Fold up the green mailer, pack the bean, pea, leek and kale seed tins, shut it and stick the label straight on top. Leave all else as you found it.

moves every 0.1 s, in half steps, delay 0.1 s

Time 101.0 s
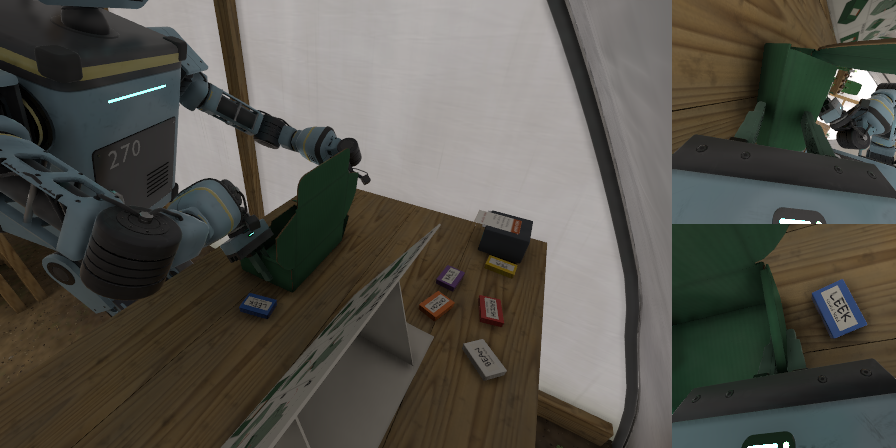C534 R461631385550582472450500413009e433564327 L490617443466555424472417452051e440584519

L494496474523486475500
L497498477523488473500
L498500479523488473500
L500502482523490473500
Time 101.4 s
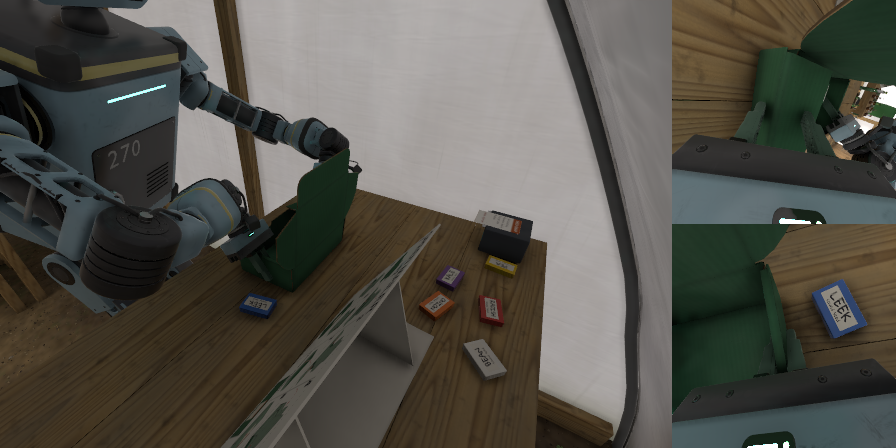C534 R461631385550582472450501413009e433564327 L488616438487575435463436433051e438582525

L501506484520490472500
L502508486520492472500
L501508488522492472500e507492501
L502508490522492472500
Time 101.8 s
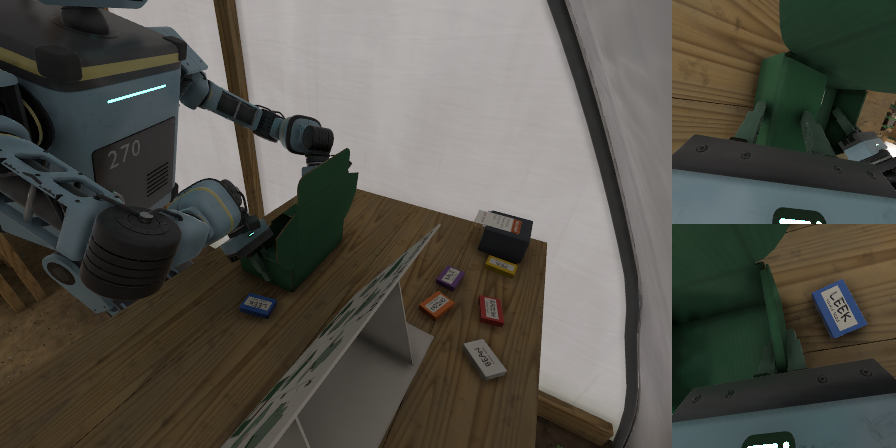C534 R461631385550582472450501413009e433564327 L487617435505584446457453423051e439581526

L505508491522494472500
L503510492520496472500
L503510492520496472500
L500510491520496472500
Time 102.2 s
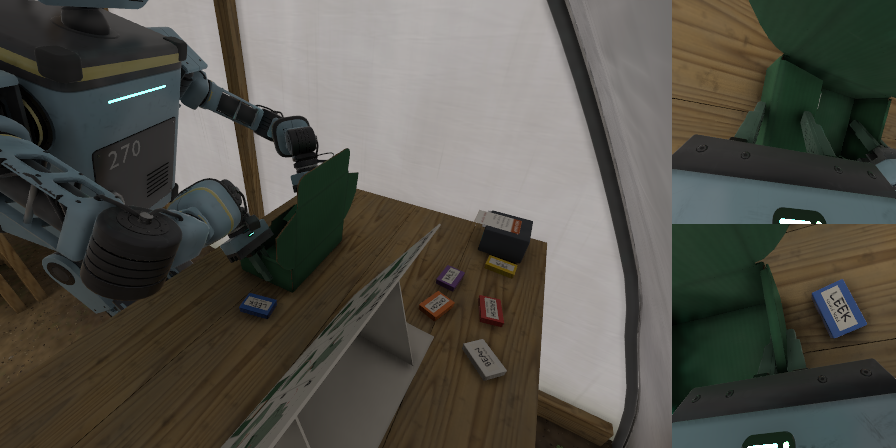C534 R461631385550582472450501413009e433564327 L487618434526588460453475415051e440580525

L502506490519498475500
L500504491511500486500
L501504493
hold
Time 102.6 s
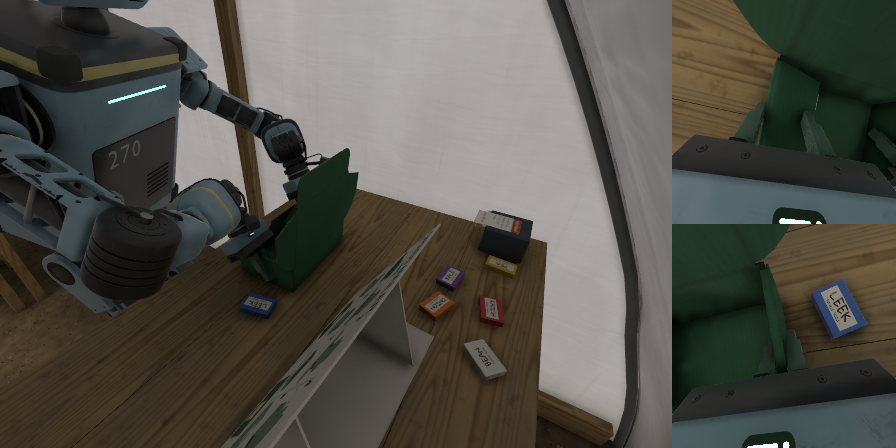C534 R461631385550582472450501413009e433564327 L487619433539587470452492413052e441582521

hold
L506508508505500493460
L512514521511500486460
L513514522509500487460
L509512513502502490473
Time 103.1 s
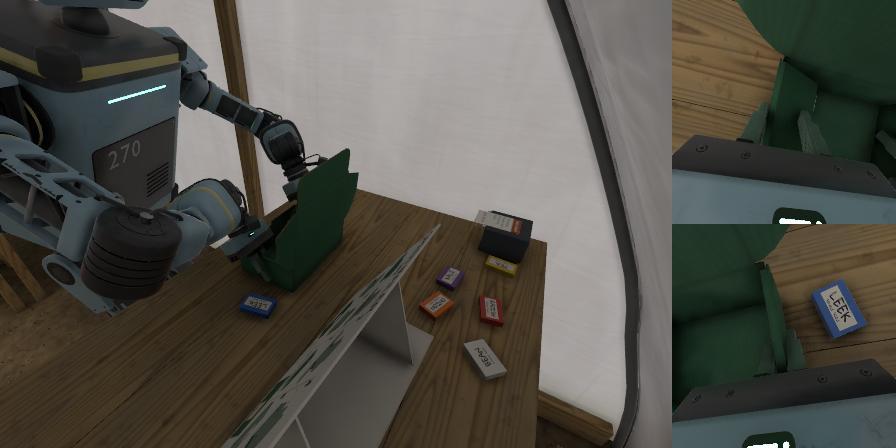C534 R461631385550582472450500413009e433564327 L489620435544585473452498412035e440582522

L506512504496502493500
L504516500496500496500
L506526499498500496500
L506538499498500496500
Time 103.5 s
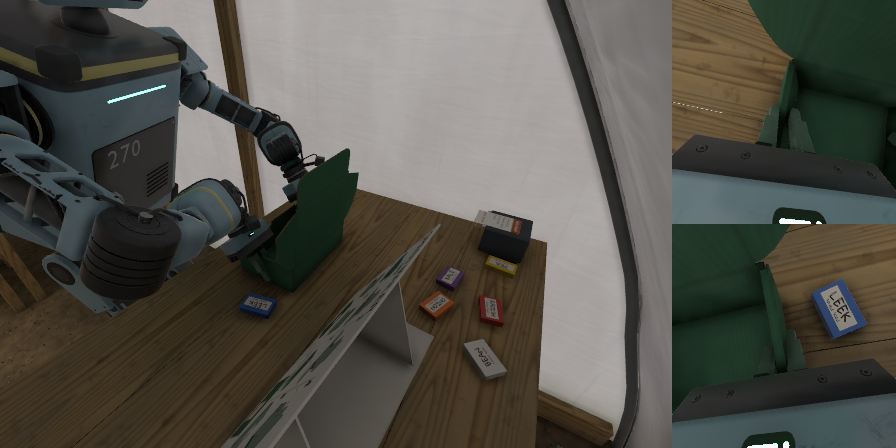C534 R461631385550582472450500413009e433564327 L490620437550582472451500413015e438583525

L508548498
L510558497504498503500
L508554498
hold
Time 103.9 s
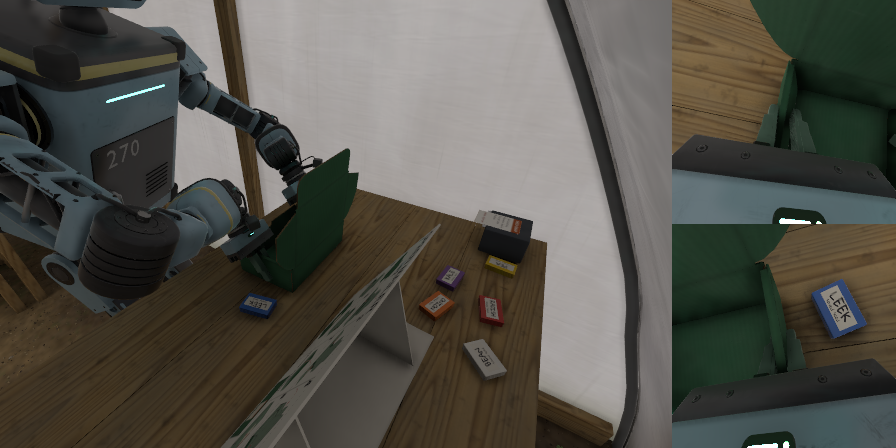C534 R461631385550582472450500413009e433564327 L490622436553579469451499413020e436584525

hold
L504526504
L504516504
L505506506e508490498
